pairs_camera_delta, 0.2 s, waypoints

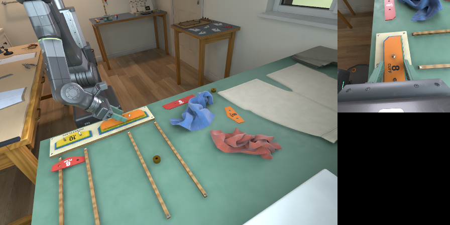R -204 14 784, 65 36 67, 46 52 -72, 48. Base. Camera 1302, -8 -79 -61

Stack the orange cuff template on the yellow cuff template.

position x=+0 y=+5 z=+4 grip=-8 | base forward=+0 left=+0 turn_left=+0.0
